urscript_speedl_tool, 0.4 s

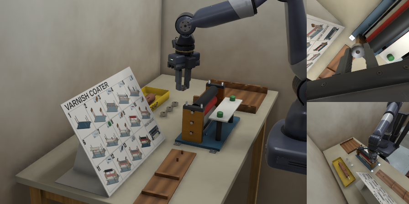R 113 498 1427, -1 100 0, 80 1 60, 27. Base. Camera 705, 1 37 93, 100 -2 0

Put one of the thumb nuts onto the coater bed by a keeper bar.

speedl(in_tool([-0.069, -0.013, 0.047, -0.02, 0.00, -1.33]), a=5)
rq_move(255)
set_base([0.000, 0.000, 0.000])
